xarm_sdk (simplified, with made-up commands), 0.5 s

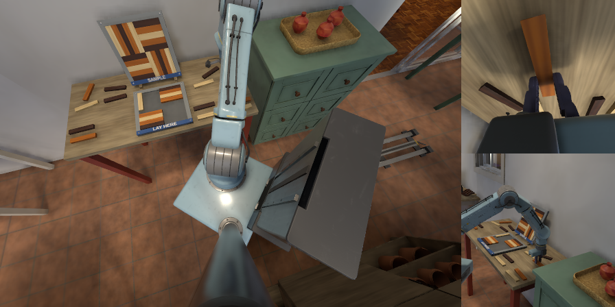R 331 -485 40, 0 0 -100, -75 67 0, 22. Camera -33 135 685, 17 -32 -93, -88 -48 0
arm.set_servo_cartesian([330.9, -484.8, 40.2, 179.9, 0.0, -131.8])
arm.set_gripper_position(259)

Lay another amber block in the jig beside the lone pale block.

arm.set_servo_cartesian([362.6, -446.1, 60.9, 180.5, 1.3, -119.7])
arm.set_gripper_position(0)
